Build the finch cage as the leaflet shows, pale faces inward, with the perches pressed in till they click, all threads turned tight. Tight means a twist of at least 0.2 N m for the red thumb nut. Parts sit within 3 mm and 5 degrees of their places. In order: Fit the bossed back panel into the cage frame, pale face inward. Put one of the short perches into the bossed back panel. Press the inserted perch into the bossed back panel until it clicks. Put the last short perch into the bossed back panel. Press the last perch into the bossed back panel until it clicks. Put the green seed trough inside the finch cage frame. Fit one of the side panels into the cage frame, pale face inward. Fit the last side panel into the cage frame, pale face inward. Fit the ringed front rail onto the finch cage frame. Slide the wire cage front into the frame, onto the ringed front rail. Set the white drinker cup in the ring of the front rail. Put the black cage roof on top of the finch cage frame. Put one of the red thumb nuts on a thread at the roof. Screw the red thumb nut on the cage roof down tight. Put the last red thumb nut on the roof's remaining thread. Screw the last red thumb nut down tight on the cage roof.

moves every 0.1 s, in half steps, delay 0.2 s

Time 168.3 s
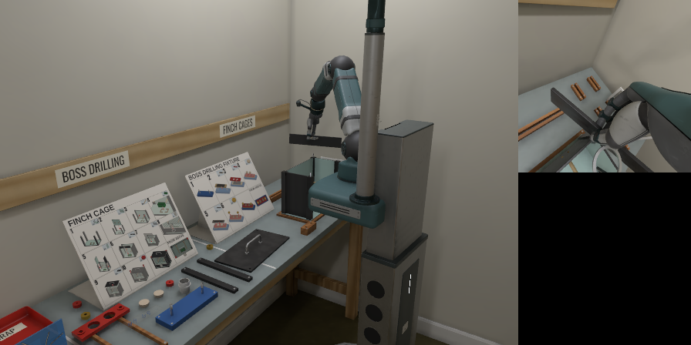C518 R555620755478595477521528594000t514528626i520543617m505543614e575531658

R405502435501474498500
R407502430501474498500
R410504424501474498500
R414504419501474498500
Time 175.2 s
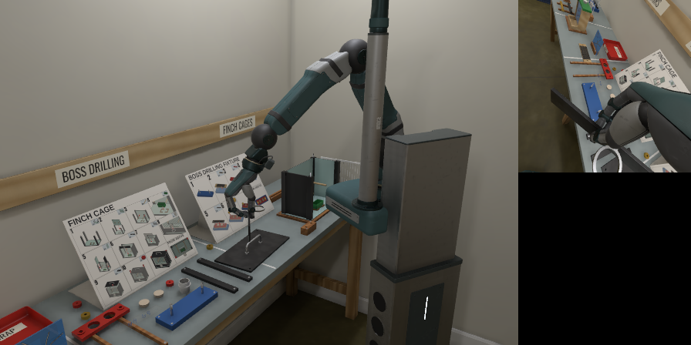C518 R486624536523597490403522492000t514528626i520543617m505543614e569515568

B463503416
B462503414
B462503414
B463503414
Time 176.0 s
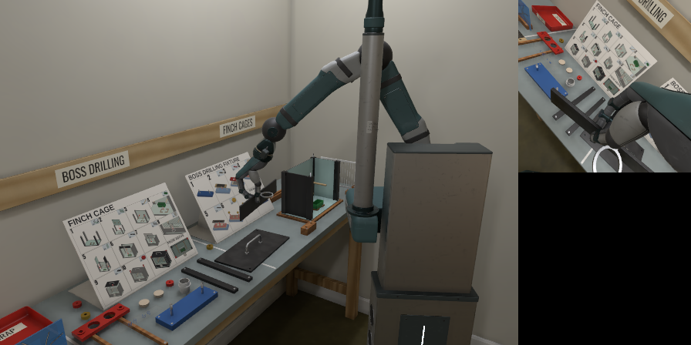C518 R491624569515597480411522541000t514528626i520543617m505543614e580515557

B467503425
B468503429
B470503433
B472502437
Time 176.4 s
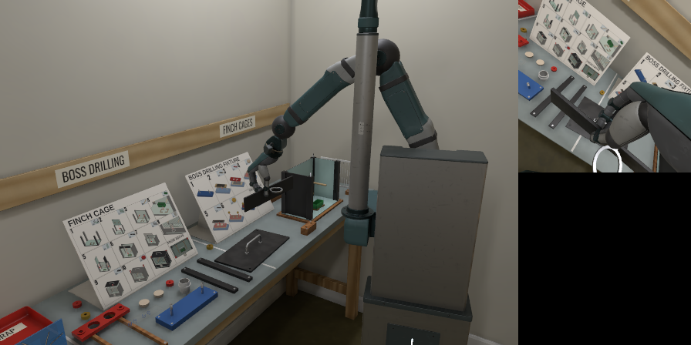C518 R500624584509597477425522562000t514528626i520543617m505543614e583515548

B475502443
B477502447
R500500500 B479502452
B482502459
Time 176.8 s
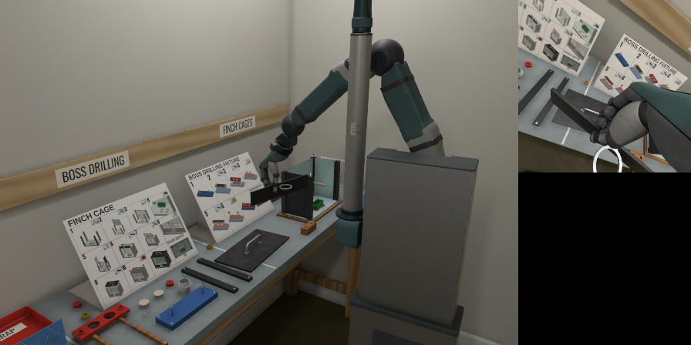C518 R508624592506597475436522574000t514528626i520543617m505543614e583515544

B485501465
R500498500 B487501471
B490501477
B493501483
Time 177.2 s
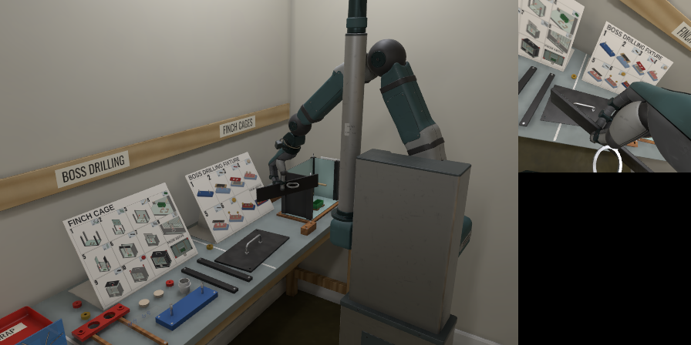C518 R514624597502597475446522581000t514528626i520543617m505543614e583515540

R500500500 B497501490
B500501495
B506501500
B512501502
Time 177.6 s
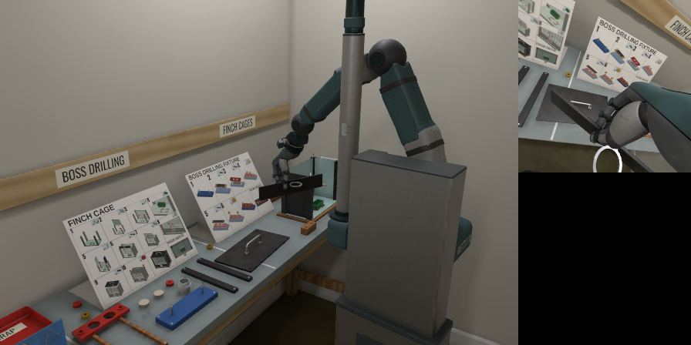C518 R516624599501597475450522584000t514528626i520543617m505543614e583515538

B519501503
B525501504
B531501505
B537501506
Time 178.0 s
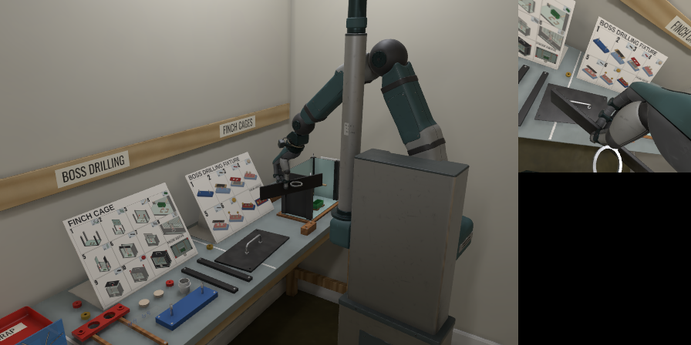C518 R517624600502597475449522583000t514528626i520543617m505543614e585515541

B543501509
B548501511
B553500513
B558500515
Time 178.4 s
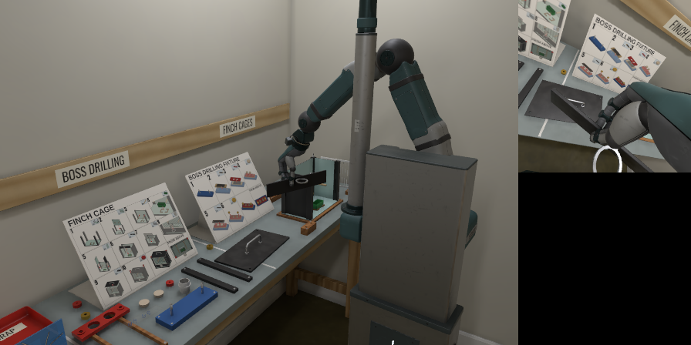C518 R523624608503597475445522581000t514528626i520543617m505543614e593515552

B562500519
B565501521
R500500500 B568501523
B570501524
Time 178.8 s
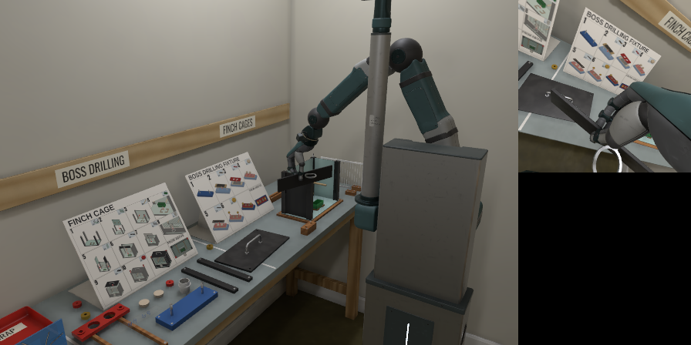C518 R533624622504597475441522577000t514528626i520543617m505543614e606515570

B572501525
B573501526
B575501527
B575501528
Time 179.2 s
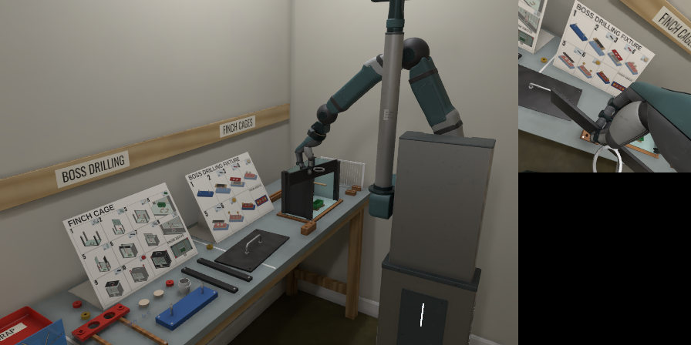C518 R542624640506597475435522572000t514528626i520543617m505543614e619515593

B574501529
B573501529
B572501528
B569501527
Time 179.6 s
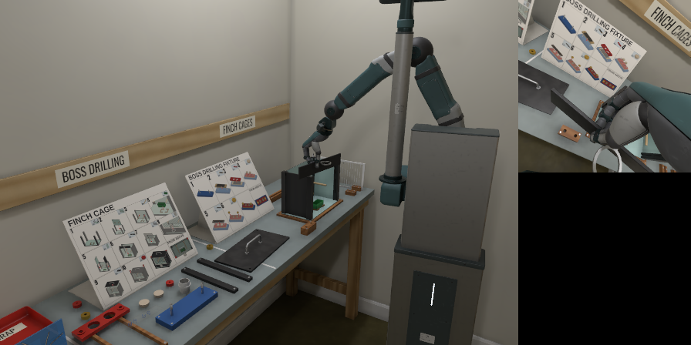C518 R551624660508597476429522567000t514528626i520543617m505543614e632515619

B566501527
B563501526
B559501524
B555501522
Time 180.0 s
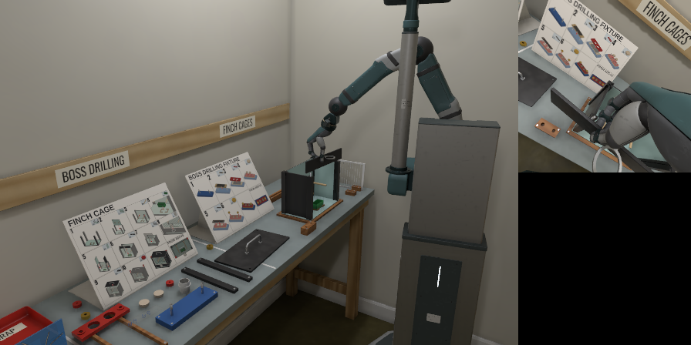C518 R558624678510597477424522561000t514528626i520543617m505543614e641515644

B551501520
B546500518
B540500515
B534500514
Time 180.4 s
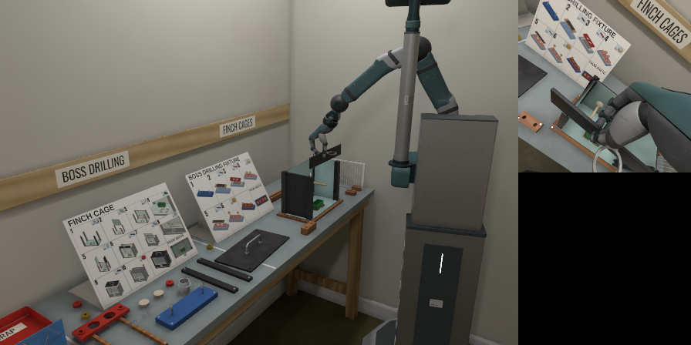C518 R562624693511597477420522556000t514528626i520543617m505543614e648515665

B527500513
B521500509
B515500506
B509500504
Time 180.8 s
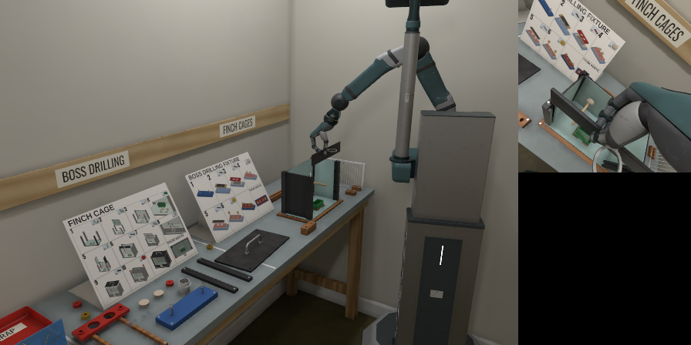C518 R565624703512597478418522553000t514528626i520543617m505543614e651515678

hold
hold
hold
hold
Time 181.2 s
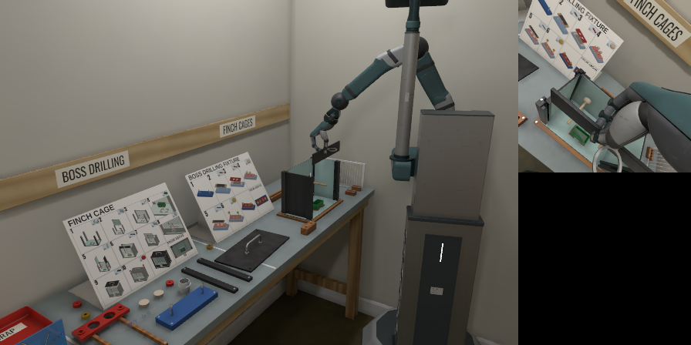C518 R565624705513597478417522552000t514528626i520543617m505543614e652515682

hold
hold
hold
R494504492501498502500
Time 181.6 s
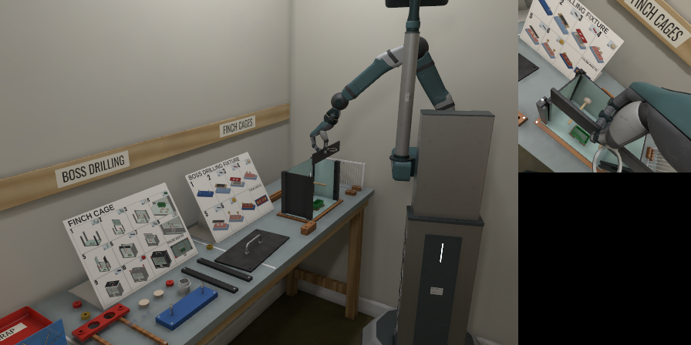C518 R565624705513597478417522552000t514528626i520543617m505543614e652515682

R489512483502496504500
R492520486502496504500
R498526494
R500528500
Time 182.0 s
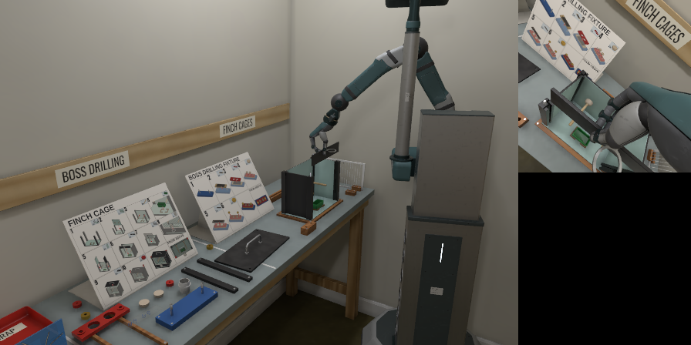C518 R564626704512597479416521550000t514528626i520543617m505543614e651516682

R500528500
R500516500
hold
hold
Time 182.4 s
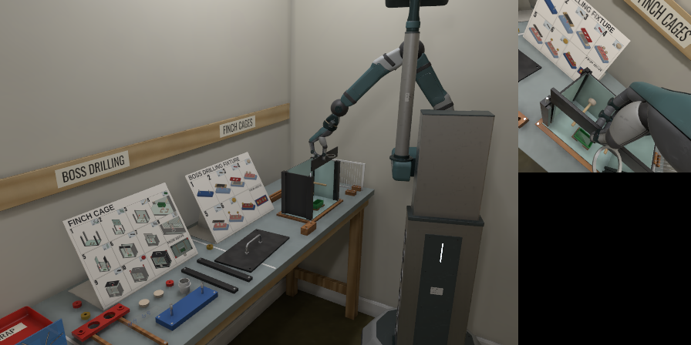C518 R563631703511597479416520550000t514528626i520543617m505543614e648517682

R501510502
R500520500
R500524500
R500520500
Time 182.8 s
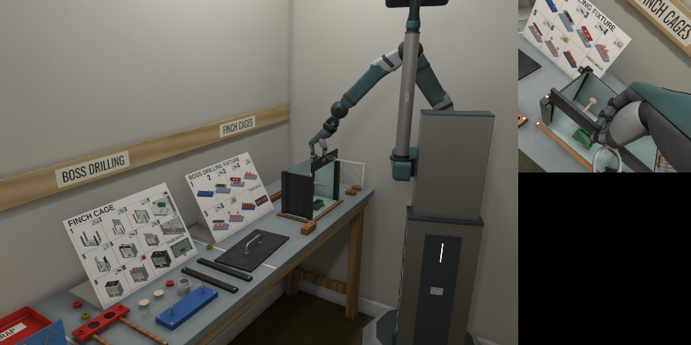C518 R563634703511597479416520550000t514528626i520543617m505543614e647518683

R503520501
R503518501
R500512500
hold
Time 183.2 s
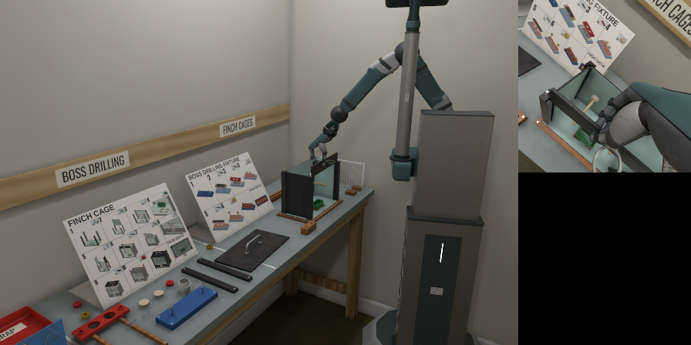C518 R563638703511597479416520550000t514528626i520543617m505543614e644519683

hold
hold
R503510501
R503522501
R500526500
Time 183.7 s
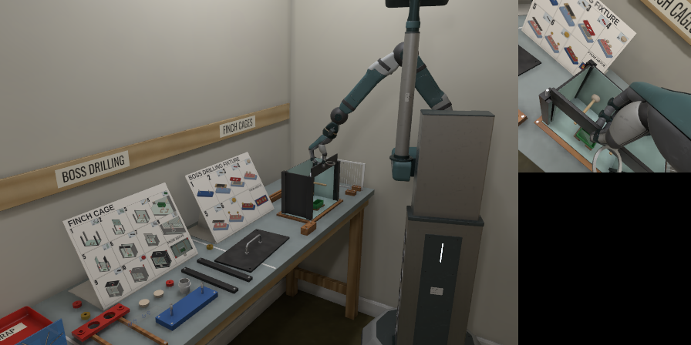C518 R563639703511597479416520550000t514528626i520543617m505543614e643520684

R500524500t502520495i500498499m500499500
R502514499i499496498
Rt501519495i499494498
R500500500i500491495m501495498
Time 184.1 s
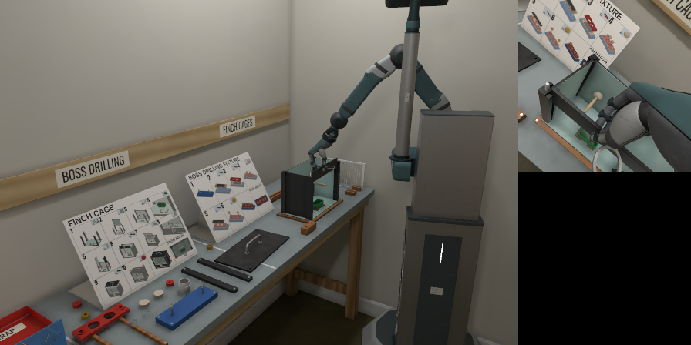C518 R563645703511597479416520550000t514529626i521544617m504545615e640522685

Rt501518495i501489494m501493496
R500502500i499488492m501491494
R500520500
R502542499
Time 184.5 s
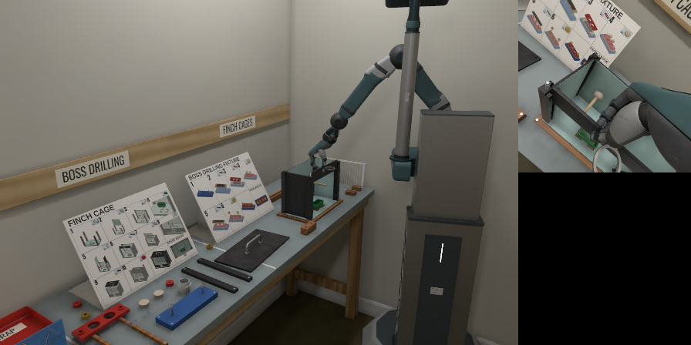C518 R563645703511597479416520550000t514529626i520544618m505544615e640522685

R502554499
R502550499
R502532499
hold
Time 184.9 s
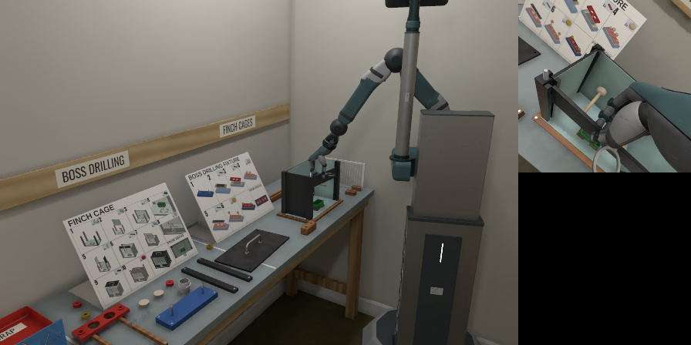C518 R563653703511597479416520550000t514528626i521542617m505543615e636526686

hold
hold
R502524499
R502546499
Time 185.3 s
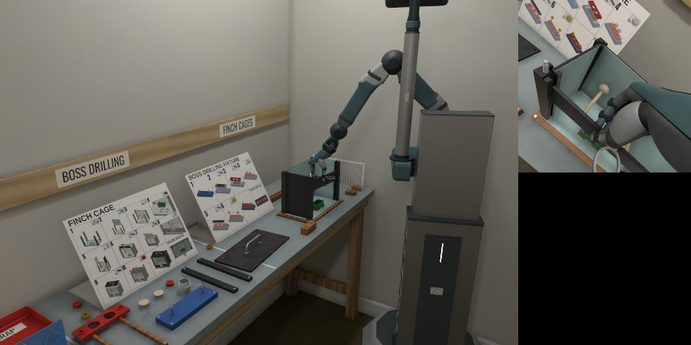C518 R563656703511597479416520550000t514528626i521542617m505543615e633528687

R502556499
R502550499
R502532499
hold
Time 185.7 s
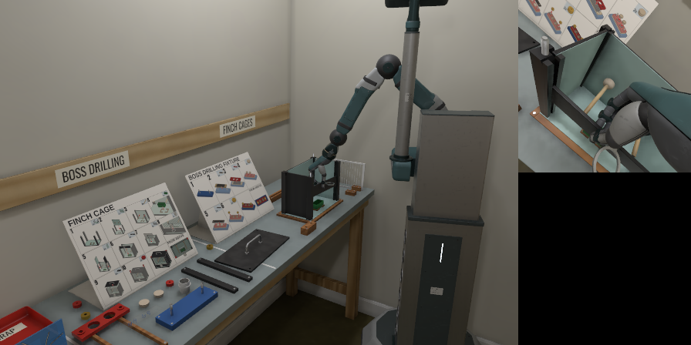C518 R563665703511597479416520550000t514528626i521542617m505543615e629532688

hold
hold
R502518499
R502534499
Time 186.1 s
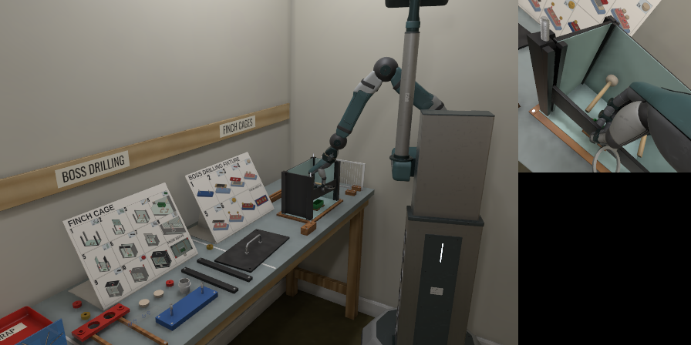C518 R563667703511597479416520550000t514528626i521542617m505543615e626535689

R502544499
R501544497
R501544497
R502544499
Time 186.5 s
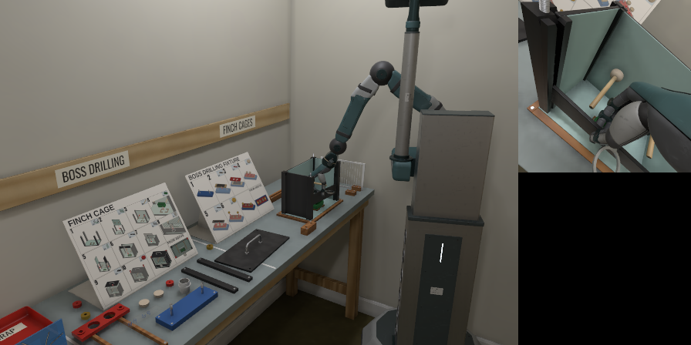C518 R563674703511597479416520550000t514528626i521542617m505543615e623539690

R502544499
R502538499
R502528499
R502520499
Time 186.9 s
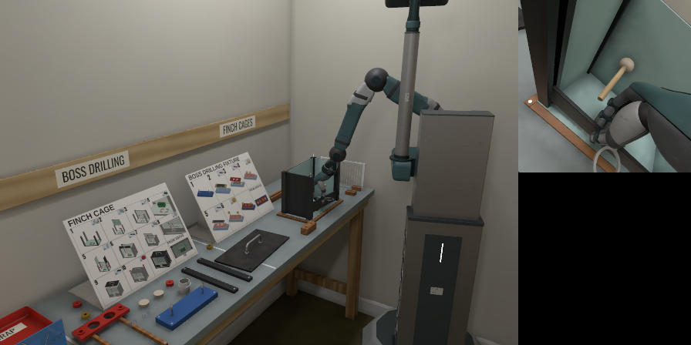C518 R563683703511597479416520550000t514528626i521542617m505543615e619545692

Rt502520495m500494496
Ri499492495m500496497
R501504497t501521495m500497498
Ri499494496m500498498
Rt498501499i500499500m500499500
Rt500487499
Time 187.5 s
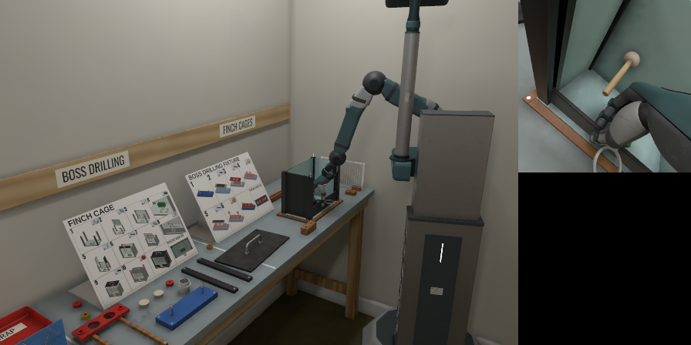C518 R563686703511597479416520550000t514528626i520542617m505543614e617549692

Rt503487499i500499499m500499500
Rt505484499
Rt501486498
Rt498490499i500499500
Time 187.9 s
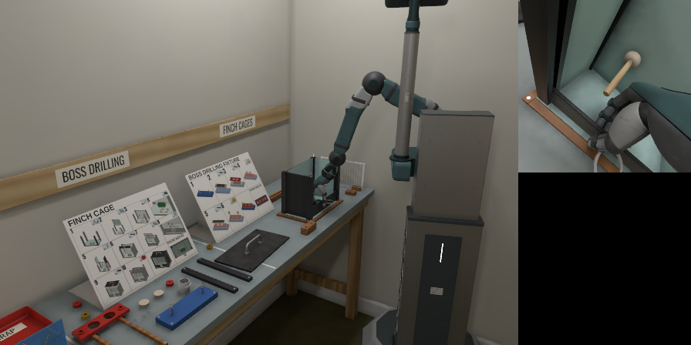C518 R563687703511597479416520550010t515517625i521543617m505542614e617549692

Rt497495499
hold
hold
hold
R503474501i500499500
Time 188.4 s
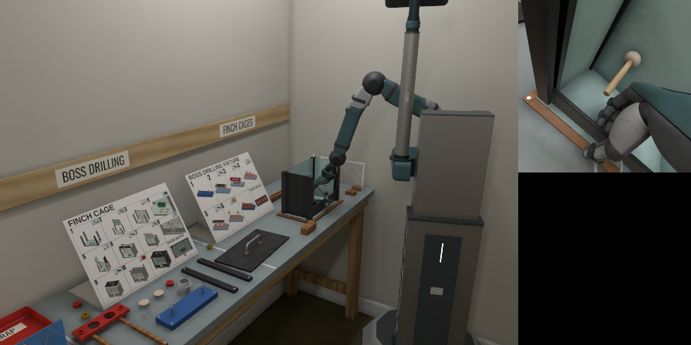C518 R563687703511597479416520550022t514506624i521543618m505543615e617549692

R503448501i500500499
R510430494t500502500i500500499m500501500
R523424486t500506500i501507502m500506502
R534420488501496497500t501511501i502520507m500518507
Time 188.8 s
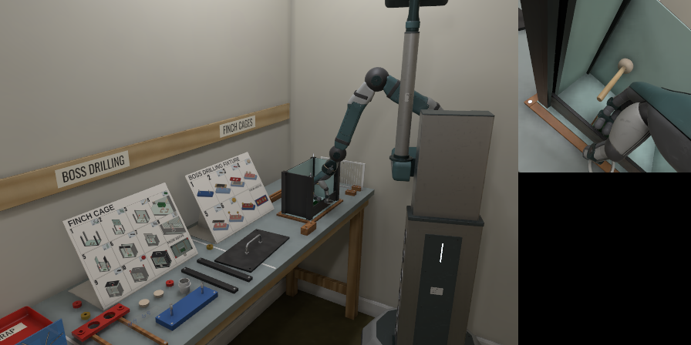C518 R564680703511597479416520550022t514506624i521543617m505543614e619545691

R543418495504490494500t501513501i501522507m500520508
R540420523510480487500t501510500i500518505m499519507
R531426554513470479500t500506500i499510502m499512504
R525430572514466477500i499505501m499507502
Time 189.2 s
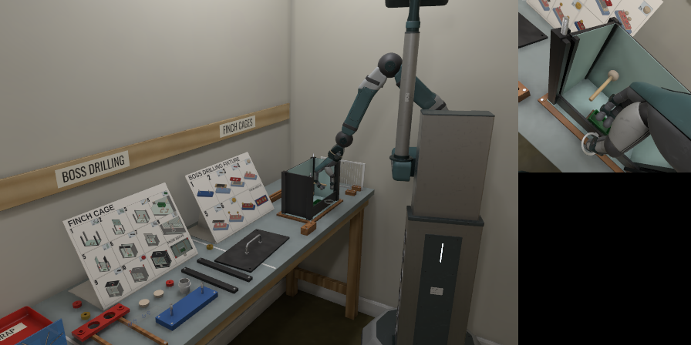C518 R572663702514597482414521546029t515518625i523563624m505561622e630531688

R525432576512464478500i499503500m500504501
R527432576511462478500t500501500
R527432576509462479500
R526434578507462480500
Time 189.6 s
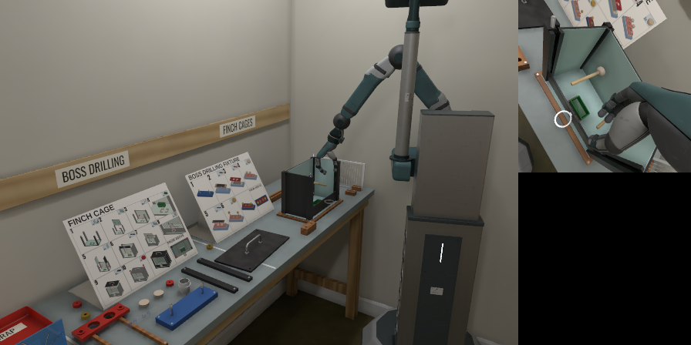C518 R578648716532595497409531526034t515521625i521570625m504571625e641523690

R527438582505460481500
R531448587504456479500
R535462590502454478500
R537486595500452478500
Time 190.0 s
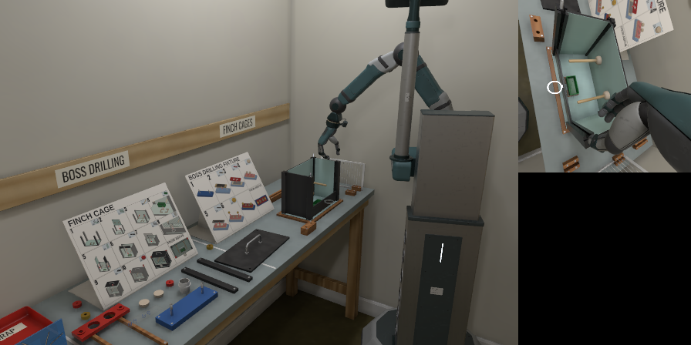C518 R584634733544589513410544502034t515522625i521571625m504571625e647520693

R536506598496450480500
R535526596495450483500
R535538591493452483500
R536546589490452487500
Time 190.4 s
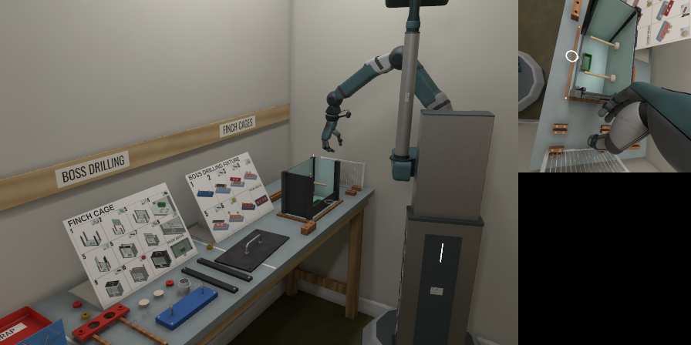C518 R591632754549582529423557471034t515522625i521571625m504571625e646524702

R536548589488452487500
R534548588487454490500
R532546584488456492500
R528538568490464496500
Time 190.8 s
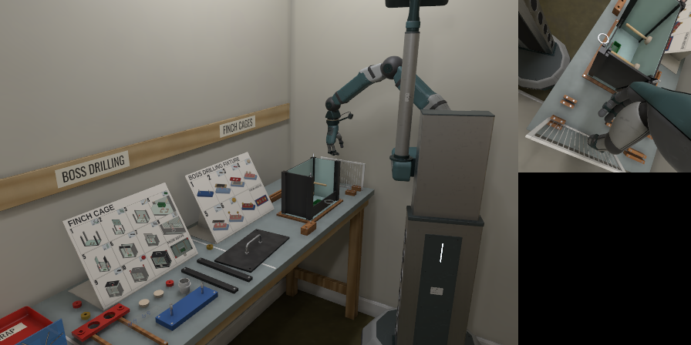C518 R599641773546580539444560443034t515522625i521571625m504571625e642535715

R520526550490472497500
R510514524496484500500
hold
hold
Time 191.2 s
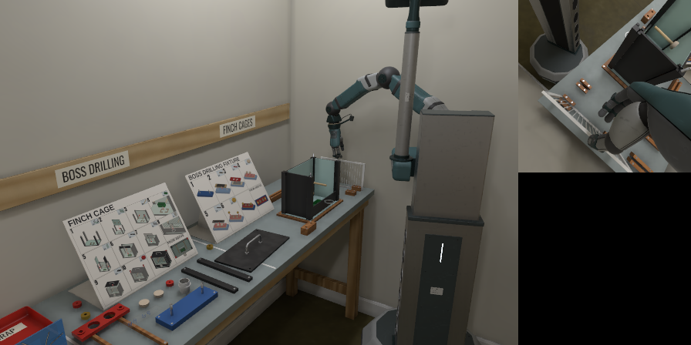C518 R604649787538582543462556427034t515522625i521571625m504571625e641547726

hold
hold
hold
R500498500t500485500i500489501m500488501
Ri500480495m500481493
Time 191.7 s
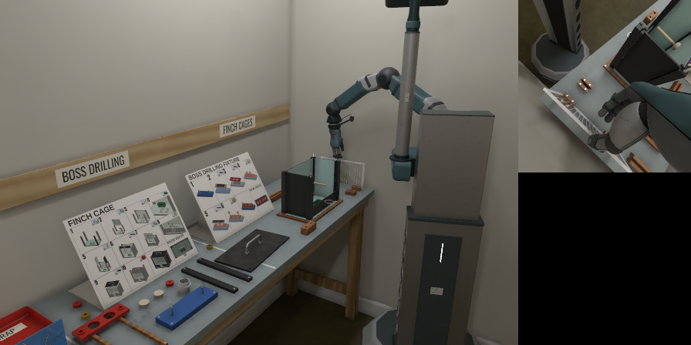C518 R604649787538582544462557427034t515522625i521571625m504571625e641548726

Ri500479493m500480491
Ri499481492m501482490
Ri499489495
Rm500494497
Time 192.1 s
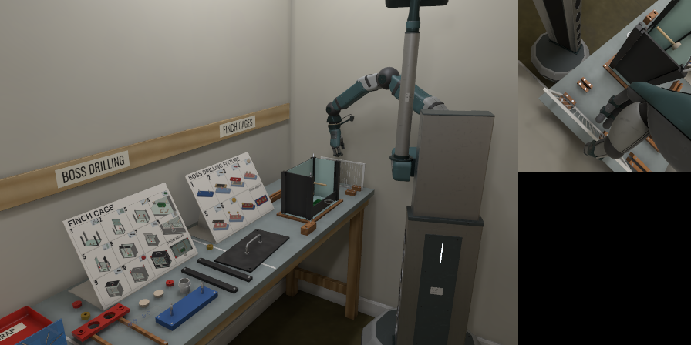C518 R604649787538582544462557427029t515509625i521553621m504554619e641548726

hold
hold
hold
hold
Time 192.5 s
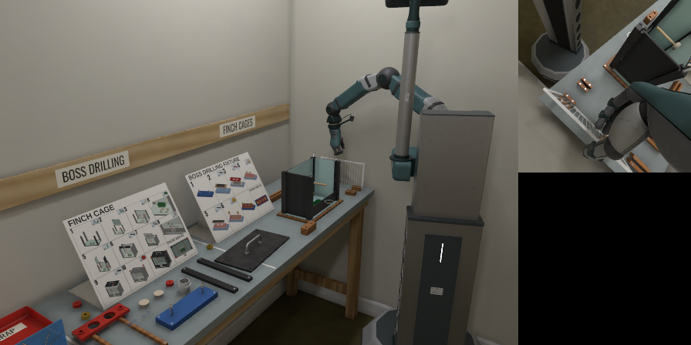C518 R604649787538582544462557427020t515507625i520542616m505543614e641548726

hold
R503522507
R506542515t500499500
R507554512497500499500
R505550507
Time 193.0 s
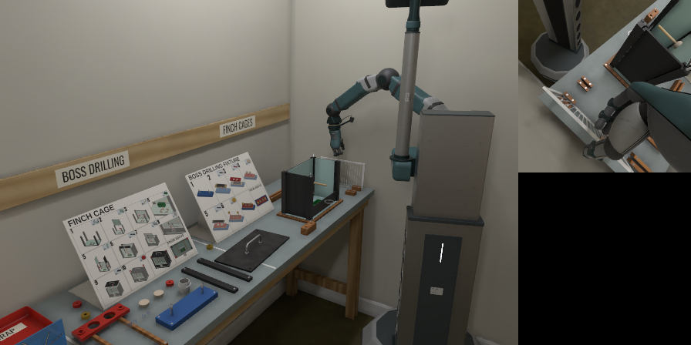C518 R604652788538582544462557427020t515507625i520542616m505543614e641549727

R504542505
R505532507
R505518507
hold
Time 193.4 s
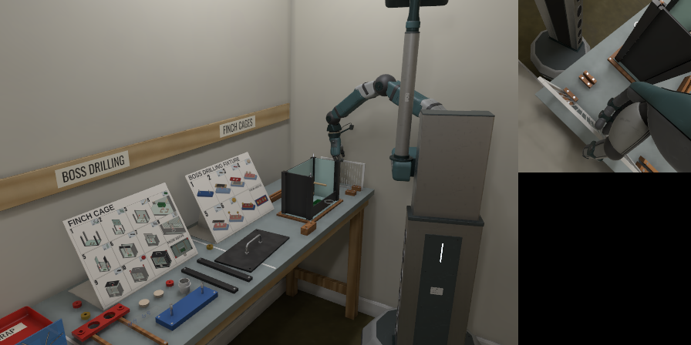C518 R605661790538582543463556426021t515506625i520542616m505543614e639556731

Ri500499499
R502500499
hold
Rt500517500
Rt497515502
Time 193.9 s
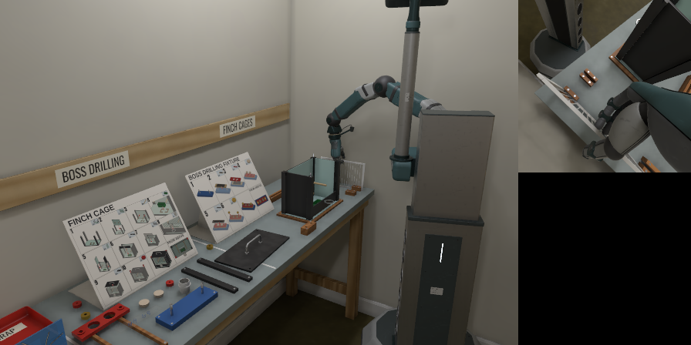C518 R605663790538582543463556426021t515506625i521542616m505543614e639557731

Rt498520500
Rt501520498
Rt503522496
R500500500t504524494
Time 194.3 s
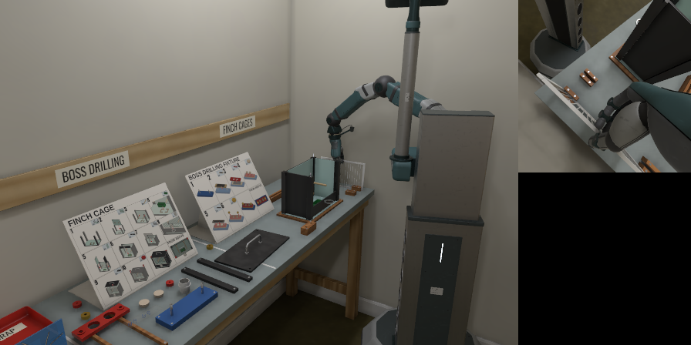C518 R605663790538582543463556426003t513524626i521542616m505543614e639557731

Rt504527491
Rt503526491m500497499
Rt502525491m500495497
Rm501492496
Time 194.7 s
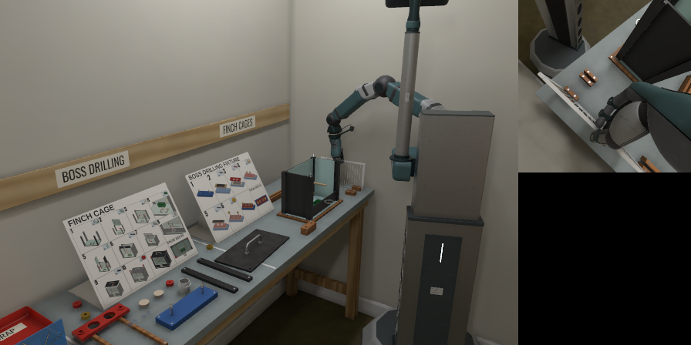C518 R605663790538582543462556426001t514529625i521545617m505545615e639557731

Rt501525491m501491496
hold
Rt503525491
Ri500498499
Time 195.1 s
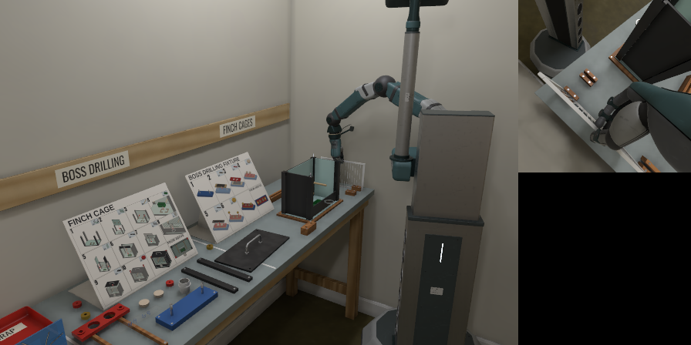C518 R605663790538582543463556426001t514529625i521544617m505545615e639557731

R494498492t502526491
R488492481t501526491
R483486475
R482480473t500526491m501495497
R480478472502500499500
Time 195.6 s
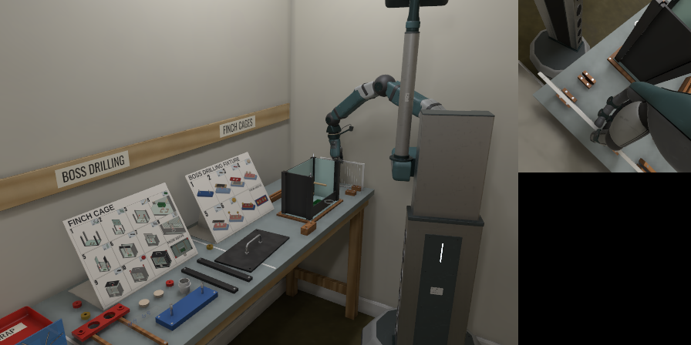C518 R604662788538582543463556426001t514529625i522545617m505545615e639556730

R479474470
R482454473
R486426477500498500500t503523492
R489404474497492499500t503522492
